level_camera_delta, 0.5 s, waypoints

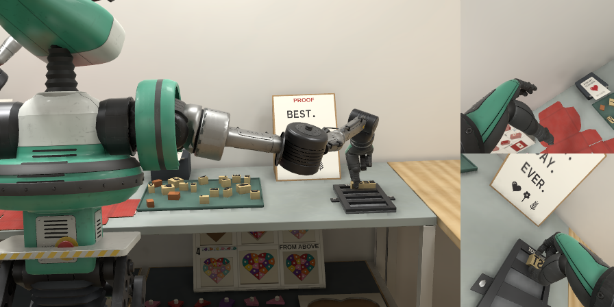R 337 520 1671, 7 100 -1, 2 1 100, 13, tips 16 28 124, 15 68 125, 6 46 63, -10 43 56, -22 41 51. L -405 150 1786, 0 100 0, -1 0 -100, 96, tips 15 12 123, 21 -106 124, 4 -106 125, -13 -107 122, -28 -104 102. Base. Camera 551, -1 25 97, 100 4 0

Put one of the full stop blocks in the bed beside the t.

R478465499500507500510t499492501i500505500m500500507r500500506l501498506 L500500500 B500500500
